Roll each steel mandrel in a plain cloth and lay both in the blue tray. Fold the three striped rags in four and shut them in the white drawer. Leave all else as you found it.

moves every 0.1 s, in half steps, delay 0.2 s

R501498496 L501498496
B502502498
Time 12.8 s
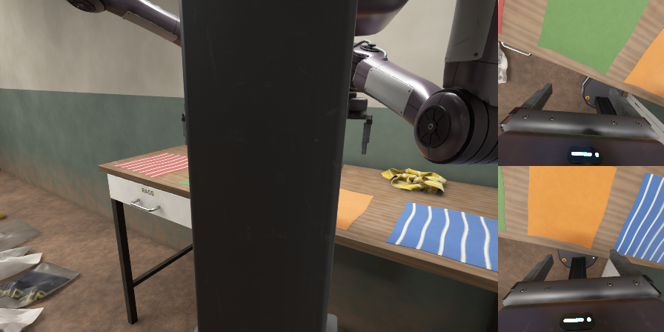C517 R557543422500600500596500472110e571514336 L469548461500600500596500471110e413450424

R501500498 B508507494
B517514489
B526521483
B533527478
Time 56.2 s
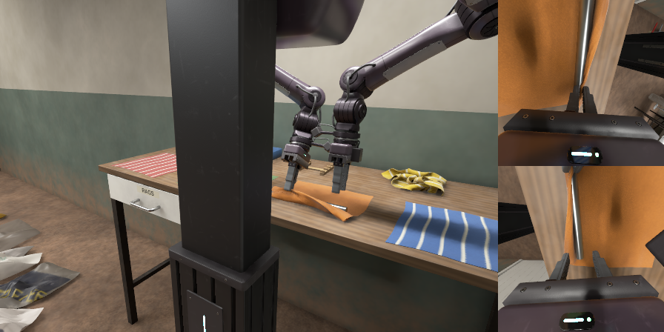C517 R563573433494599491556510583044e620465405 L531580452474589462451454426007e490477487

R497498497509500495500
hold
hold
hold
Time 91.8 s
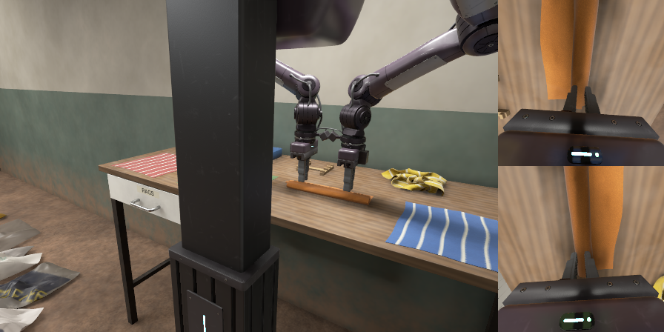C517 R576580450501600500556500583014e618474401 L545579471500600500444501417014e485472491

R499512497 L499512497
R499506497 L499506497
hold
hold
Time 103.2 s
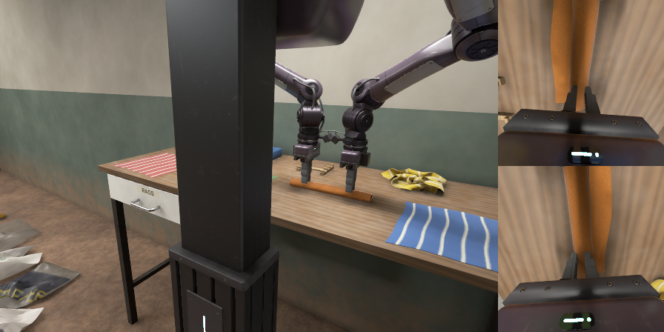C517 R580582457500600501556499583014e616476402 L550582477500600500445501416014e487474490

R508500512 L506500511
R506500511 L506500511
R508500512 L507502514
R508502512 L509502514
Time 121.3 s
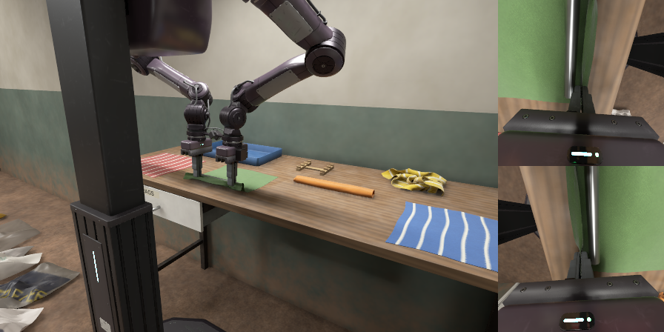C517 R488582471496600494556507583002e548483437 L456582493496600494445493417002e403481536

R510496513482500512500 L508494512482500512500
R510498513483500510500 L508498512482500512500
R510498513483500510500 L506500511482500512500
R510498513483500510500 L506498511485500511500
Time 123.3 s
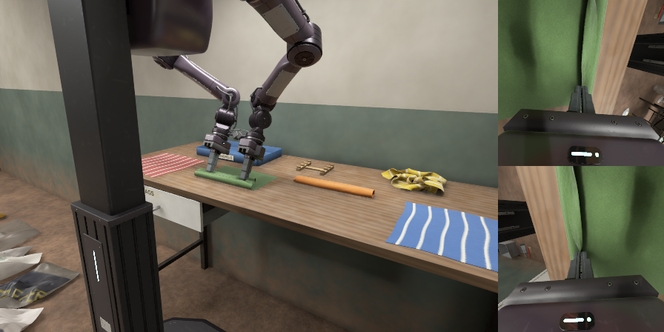C517 R497583484474589461550547573002e538477457 L465583506474589461451453426002e424476533

R500500500500500500511e494494510 L499498502500500500511e513492501
R501500503 L499500502
R502500505500498500506 L502500501500500500512
R501500503 L502498501
R501498503 L503498503500500500505
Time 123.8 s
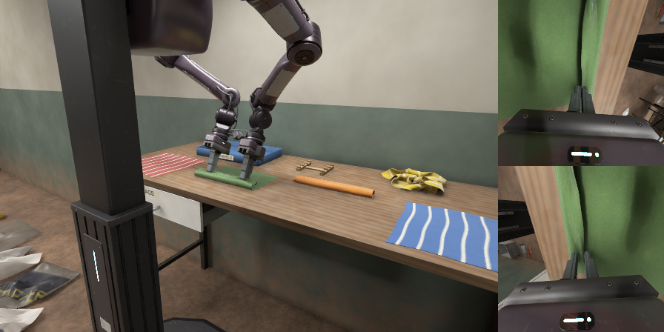C517 R497583485474588461550547573014e537476458 L465583507474588461451453426004e426475533

R504498501 L502498505
R503498503 L503498503
R503494503502500501500 L503494503501500498500
R502490505505500498500 L502490505503500497500
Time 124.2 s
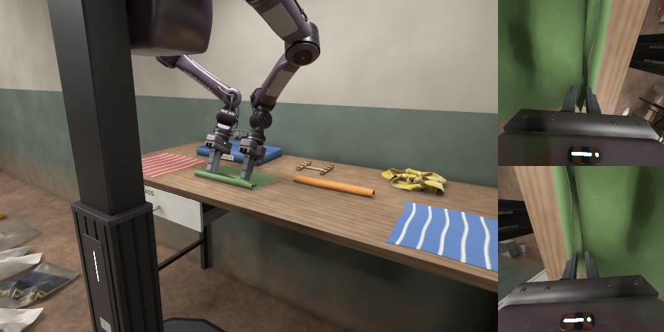C517 R498583486474588461549547573014e537476459 L466583508474588461451453426016e427475533

R504484506509500495500 L503484508509500495500
R506478507511500494500 L504478506511500494500
R504476506512500492500 L503476503512500492500
R502478501513500490500 L501478503514500491500
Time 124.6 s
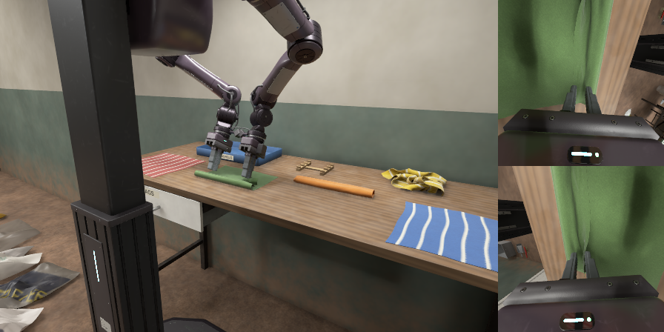C517 R499581488476591465550542576014e541473457 L467581510476591465450458425016e424473536

R494484493518500488500 L497484492517500490500
R485490483520500487500 L489490479518500486500
R479494472520500487500 L482494469521500485500
R476496469523500485500 L479496466523500485500
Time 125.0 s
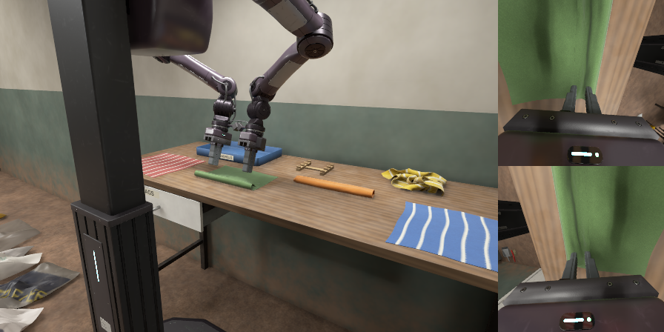C517 R499577487484596476553529580014e546471452 L467577509483596476447471420016e416470539

R476496469523500485500 L482496465523500485500
R477496472521500485500 L483496467521500485500
R481496477517500490500 L486498475515500489500
R487498484511500494500 L490498483511500494500
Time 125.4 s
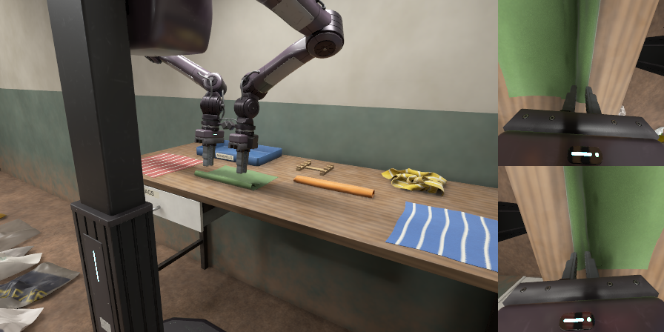C517 R494576481495600493555509583014e550472446 L463576502495600493445491417016e410471540

R495498491506500496500 L495498491506500496500
hold
hold
R499506497e497498507 L497504497500502500497
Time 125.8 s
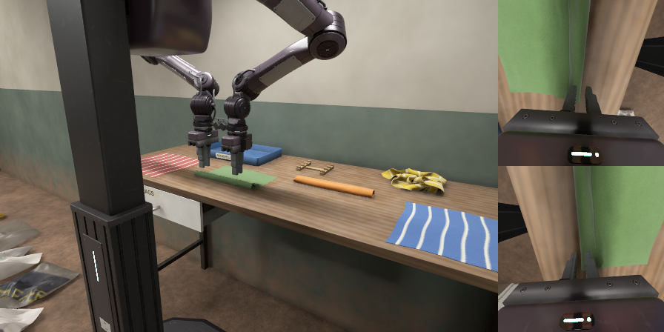C517 R492575478500600500555500583014e550473445 L461575499500600500445500417016e409472540

R495510496 L496510494
R496514494 L495516491
R494518493498500499500 L495518491
R496518494 L496518494e509504495
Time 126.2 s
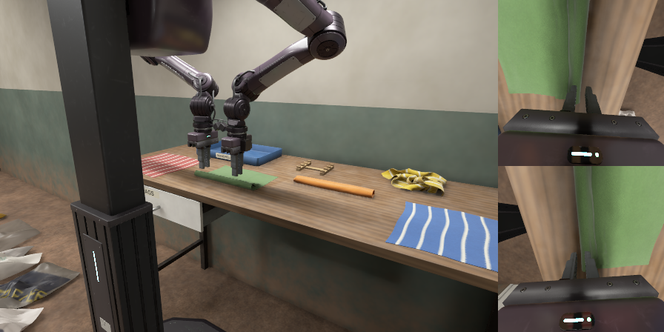C517 R492577478500600500555500583014e550473446 L461577499500600500444500417016e409473540

R499516497 L497516497
R499512497 L499512497
R499508497 L499508497
hold
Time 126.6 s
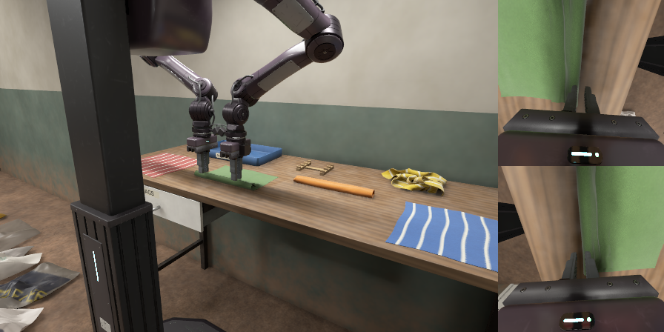C517 R491581478500600499555501583014e548475446 L461581498500600500444500417013e410474539

hold
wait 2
L498500499
R498502499
R498504499 L498502499
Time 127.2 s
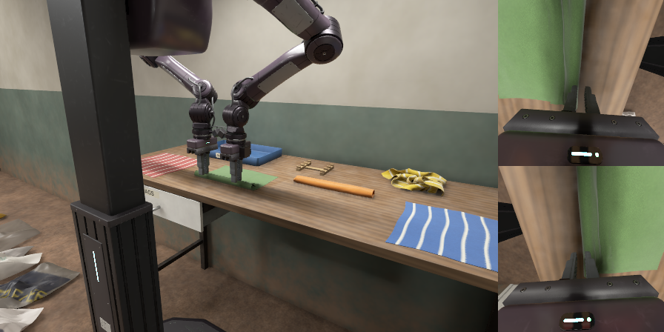C517 R491582477500600499555500583014e548475446 L461582498500600500444500417013e410475539

R499504497
hold
hold
R502504501 L501502503
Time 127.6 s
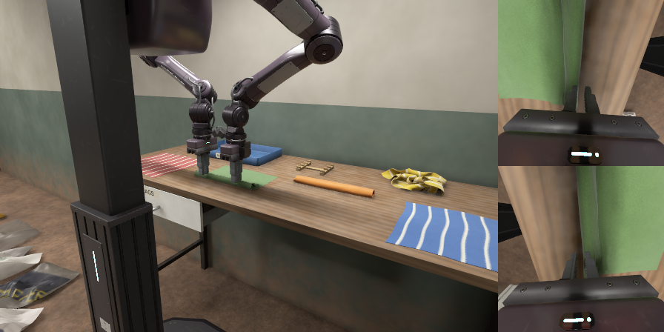C517 R491582478500600500556500583014e548475446 L461582498500600500444500417013e410475539

R504502506 L503502508
R507502509 L506502511
R508504512 L508502512
R508504512 L508502512
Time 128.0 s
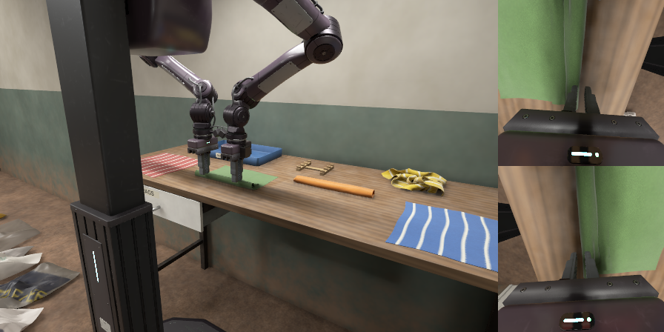C517 R492582479500600500556500583014e548475446 L462582499500600500444500417013e410474539

R508504512 L508502512
R507504509 L506502511
R507504509 L506502511
R508504512 L508502512
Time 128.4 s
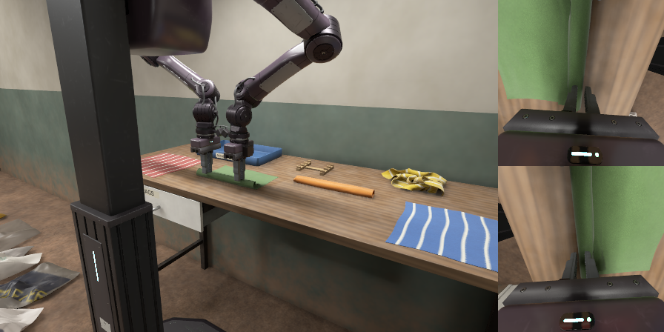C517 R494582482500600500555500583014e548474447 L463582502500600500444500417013e411474539

R508502512 L508502512
R507502509 L508500512
R506500511500500500497 L508500512
R508502512500500500508 L508500512
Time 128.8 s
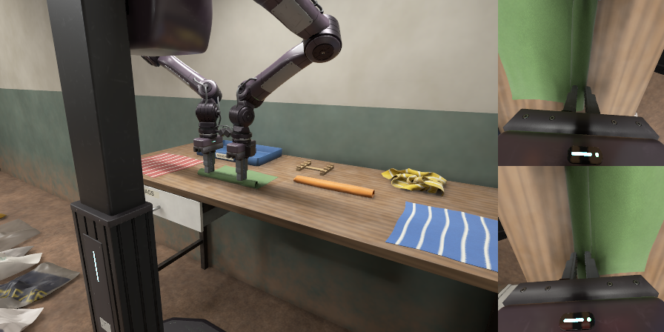C517 R496583485500600499555501583015e547474447 L465582505500600500444500417013e411473539

R508502512 L508502512502500501497
R509502514 L509504514500500500509
R511504515 L509504514
R511504515 L509504514
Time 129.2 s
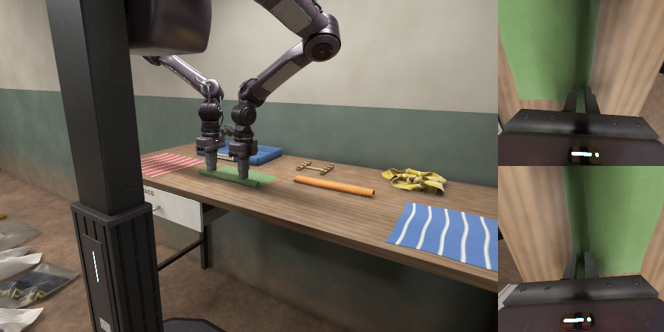C517 R497582487499600499555501583012e547474448 L467582508500600500444499417014e412473539

R512504513 L508504512
R509506510 L505504509
hold
hold
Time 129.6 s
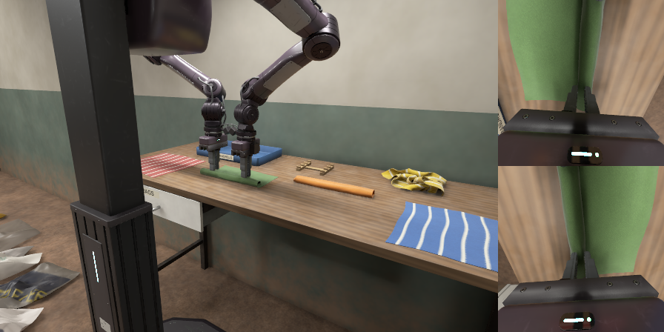C517 R499582490499600499555501583013e547473449 L469582511500600499444499417013e413472539

hold
R501502496 L499498497
R500496496 L497492497
R497490490503500499500 L495486491
R491484484 L490484483
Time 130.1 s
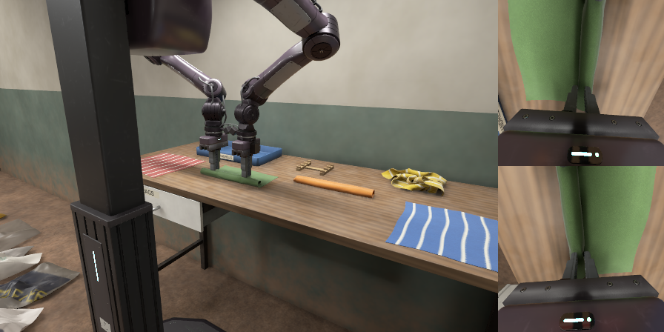C517 R499582490500600499555501583013e547473449 L469581511500600499444499417013e413472539

R484488474 L482490474502498501500
R480498469501500498500 L479498470
R484508474 L485508477
R492512488 L492514488
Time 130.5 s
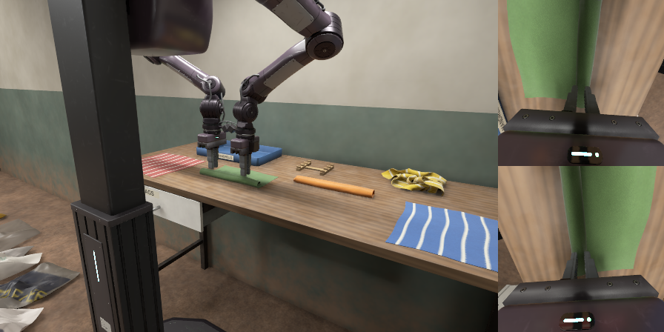C517 R497580487500600500555500583013e549473447 L467579507500600500445500417013e411472540

R498514495 L497514497
R499512497 L499510497
hold
L499502497501500498500
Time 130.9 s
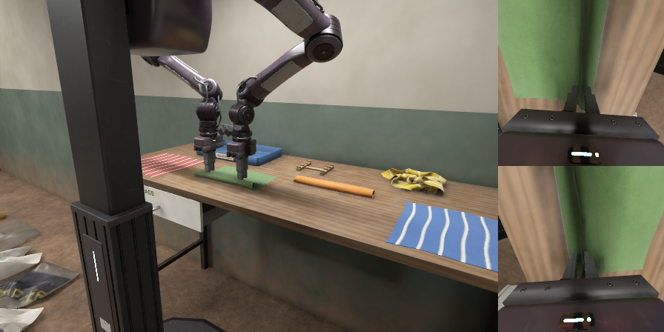C517 R496582484501600500555499583013e548474446 L465582505499600500445500417013e411474539

hold
hold
hold
hold
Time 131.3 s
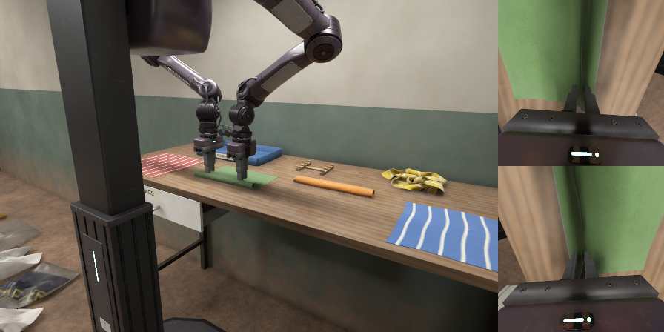C517 R496582484501600500555500583013e548474446 L465582504500600500445500417013e411474539

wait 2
R501502498
L500502500
R503502503 L502502505
R507502509 L506502511
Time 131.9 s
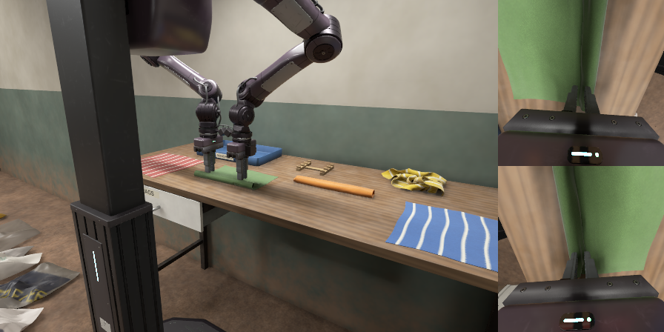C517 R496582484500600500555500583013e548474446 L465582505500600500445500417013e411474539

R510502513 L507502514
R510502513 L509500514
R510502513 L510500513
R510502513 L508500512
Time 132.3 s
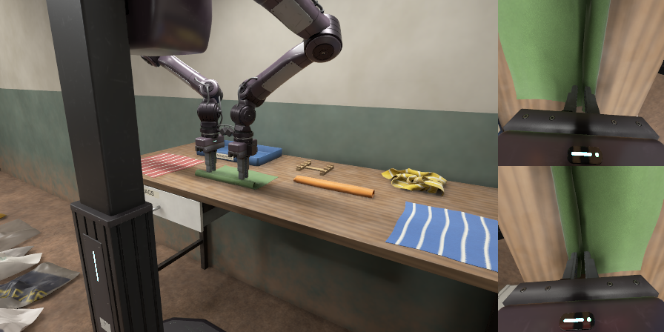C517 R497582487500600500555500583013e548474447 L467582507500600500445500417013e411474539

R508502512 L508500512
R506500513 L508500512
R507500514 L508500512
R509500514 L508500512
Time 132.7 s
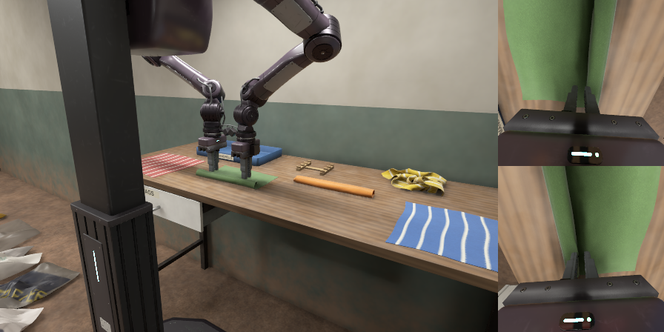C517 R500583489500600500555500583013e547474448 L469582510500600500445500417013e412473539

R508500512 L508500512
R508500512 L508500512
R508500512 L508500512
R508502512 L508502512
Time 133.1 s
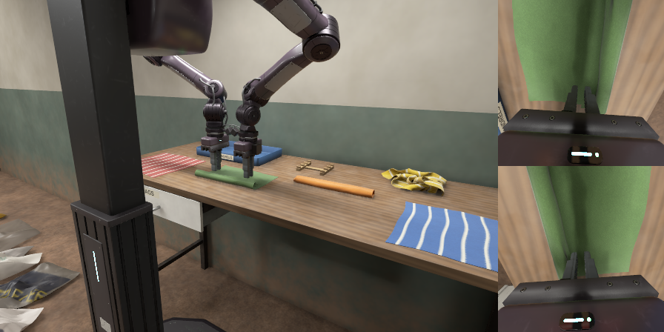C517 R502583493501600500555500583013e547474449 L471583513500600500445500417013e413473539

R508502512 L507502514
R508502512 L508502512
R508504512 L508502512
R506504511 L509504510
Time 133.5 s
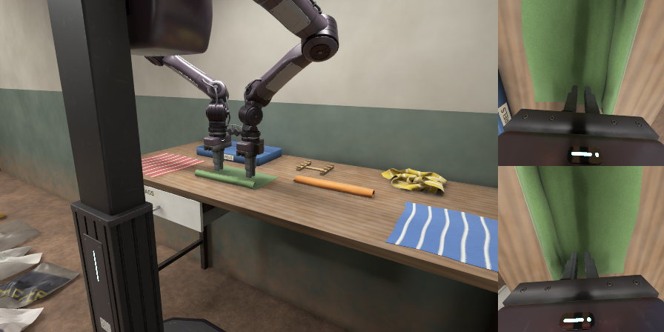C517 R504583496501600500555499583013e546473450 L473583516500600500445500417013e414473538

R504502506 L504502506
hold
L498498499
hold
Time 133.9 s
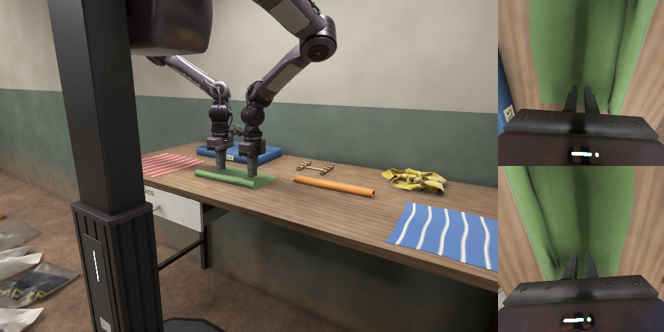C517 R505584498501600500555500583013e545474451 L474584518500600500445500417013e415473538

R499498497 L499498497
R500490496 L498492495
R497482492 L494482493
R492474488 L491472490
R488470482 L488470482
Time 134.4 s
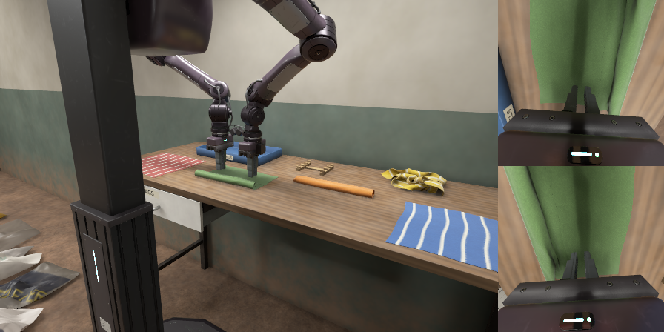C517 R505583498501600500555499583013e546473450 L474583518500600500445500417013e415472539

R482476474 L481478471
R477488465 L475488464
R472496461 L473496459
R471500459 L470500456499500502500
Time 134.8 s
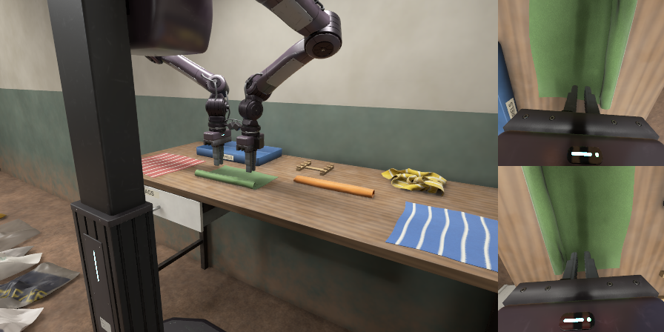C517 R502578493501600501555499583013e549472448 L471578513500600501445501417013e412471540

R471500459 L468502455
R471500459e503504493 L470500456e496504499
R473502464e501504496 L475502460
R479506470500502500500 L480506469
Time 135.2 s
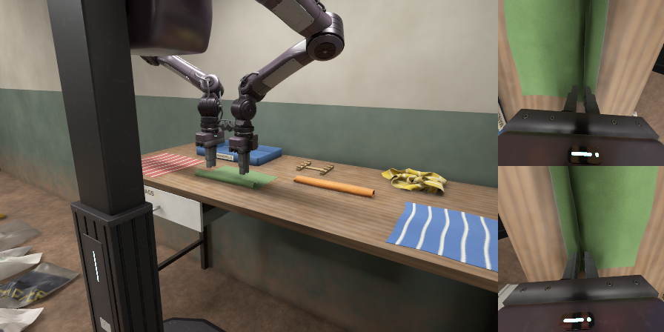C517 R496578485501600500555499583013e549474445 L465578504500600500445500417013e409473539

R487510480 L487512480
R495514491 L493514491
R499514497 L497514497
R498512499 L500510500
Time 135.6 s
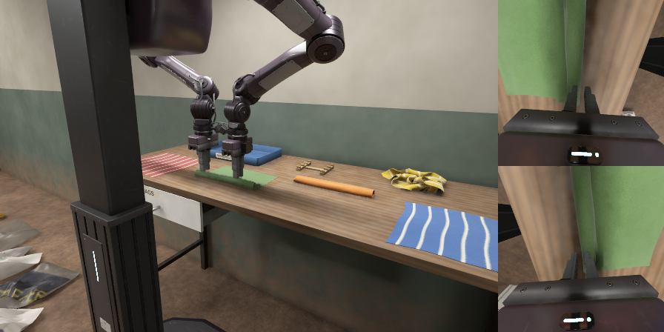C517 R492580479501600500556499583013e549476444 L461580498500600500445500417013e409475538

L500506500
R499500497
hold
L499498497
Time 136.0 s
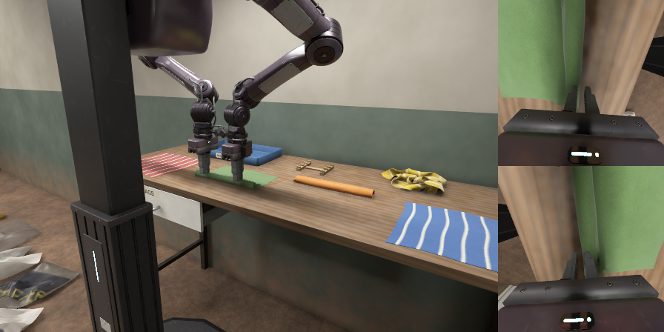C517 R492582479501600500556499583013e548476444 L461582499500600500445500417013e409476538

hold
R499502497
L498502499
R498504499
hold
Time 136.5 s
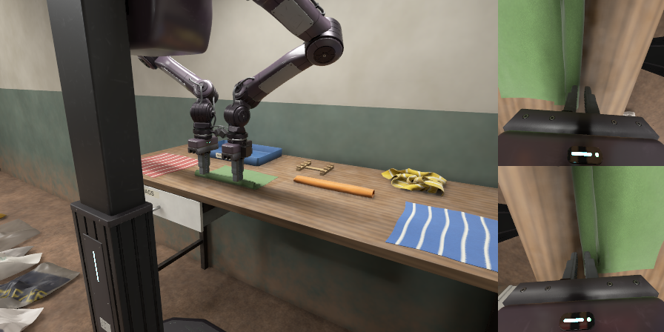C517 R492582479501600500556499583013e548476444 L461582499500600500445500417013e409476538

R499504497 L499500497
R500502500 L501502498
R505500504 L503502503
R507500509 L507500509
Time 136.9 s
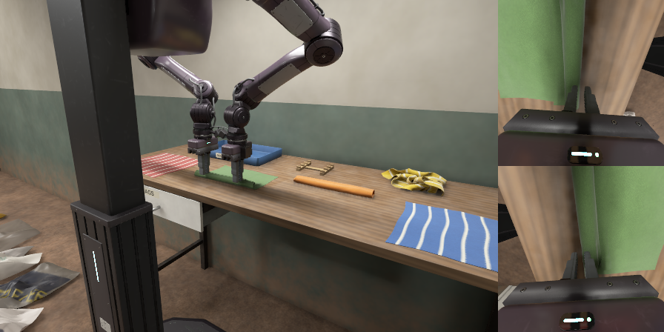C517 R492583479501600500556499583013e548477444 L461582499500600500445500417013e409476538

R508502512 L509500514
R506500511 L507500514
R508500512 L508502512
R506500511 L508502512
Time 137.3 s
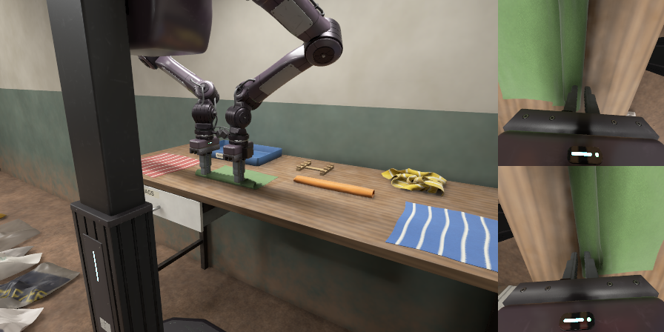C517 R494583481500600500556499583013e548476445 L463583501499600500445500417013e410476538

R506500511 L508500512
R507502509 L506500511
R509504510 L506500511
R508504512 L508502512
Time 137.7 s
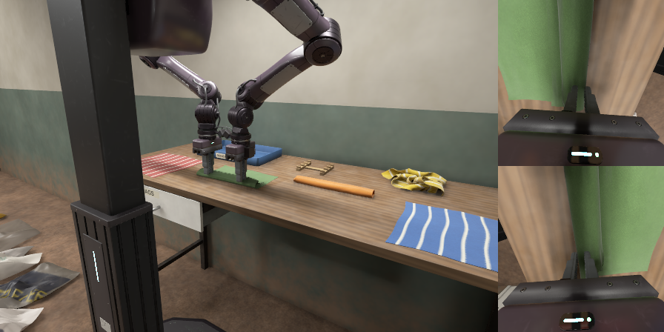C517 R495583484501600500556499583013e547476445 L464583503500600500445500417013e410476538

R506502511 L508500512
R506502511 L508500512
R506504511 L508500512
R507504509 L508502512
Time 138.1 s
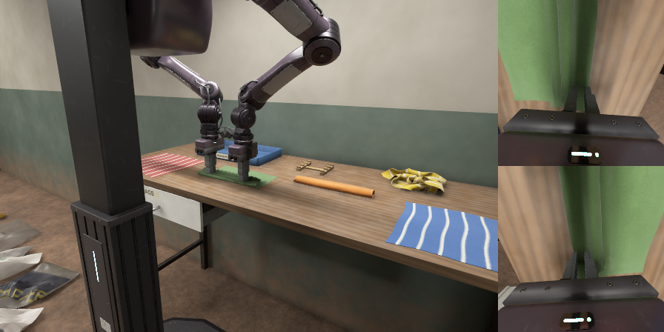C517 R497584487501600500556499583013e547476446 L466583507499600500445500417013e411475538

R507502509 L509502510
R508502512 L508500512
R508502512 L508500512
R507502509 L506500511
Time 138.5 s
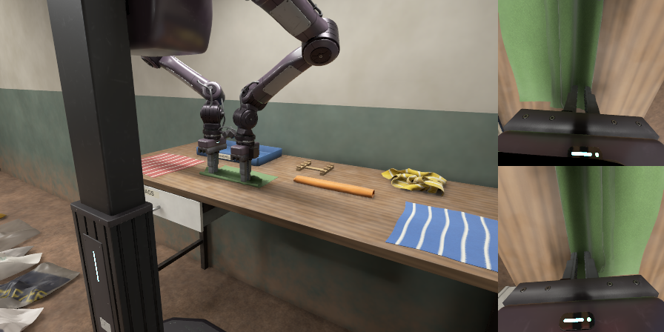C517 R499585490500600500556499583013e546476447 L468584510499600500445500417013e412475538

L504500506
hold
hold
hold
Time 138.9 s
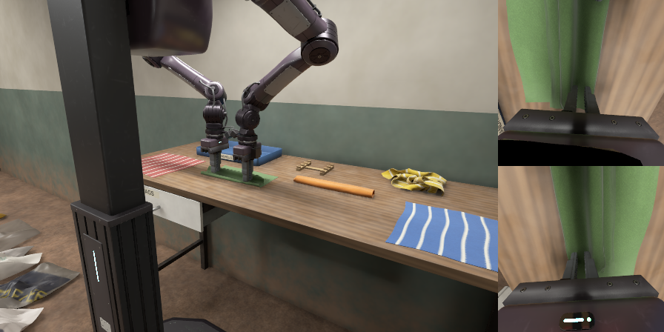C517 R500586492500600500556500583013e546476448 L470584512499600500445500417013e413475538

R501492498 L499494497
R501484498 L498486499
R498474499 L498478499
R498468499500500500509 L498476499500500500509
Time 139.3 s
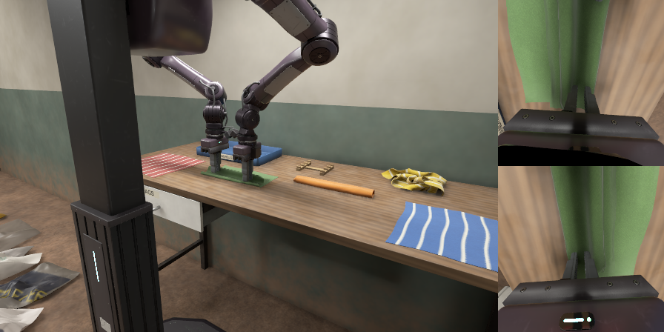C517 R501585491500600500556499583013e547475447 L470583512500600500445500417013e412474538

R499470502 L500476500
R503476503500500500518 L503480503500500500518
R507486509 L507488509
R509492514500498500526 L510494513500500500509
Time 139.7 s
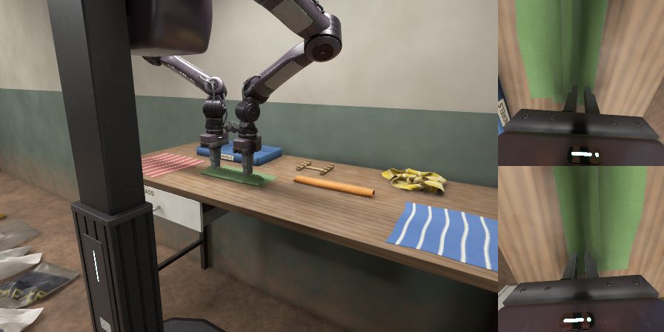C517 R501579492500600500556499583013e548473447 L470578512500600500445500417023e412472540

R510496517 L511498515
R512498518499500502504 L510498517500500500503
R509500514 L509500514
R508502512 L509502510
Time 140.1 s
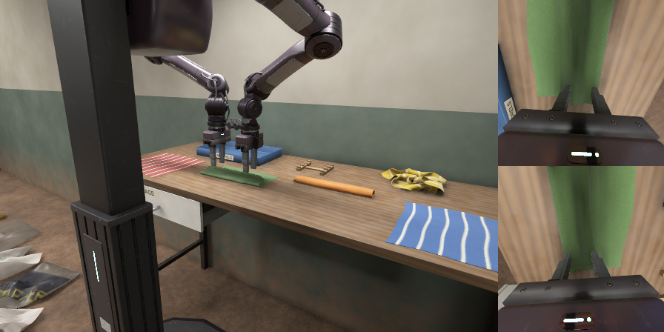C517 R503577495500600500555500583042e548472448 L472578515500600500445500417042e413471540

R504510506 L505508504501502498500
R501516503 L499516502
R499520497 L497520501
R499520497 L499520497
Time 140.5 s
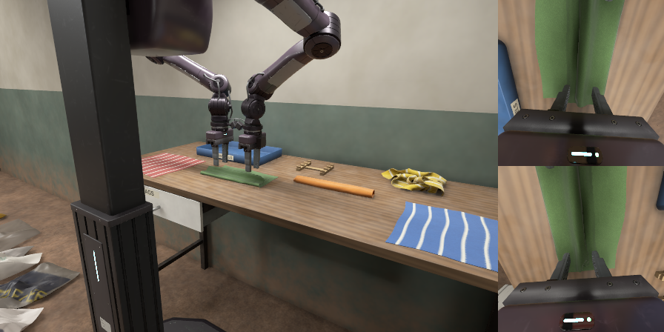C517 R505579498500600500556500583042e547473449 L474579518500600500444500417042e413472539

R499520497 L499520497
R500518500 L499518497
R498514499 L498514499
R498510499 L499510497
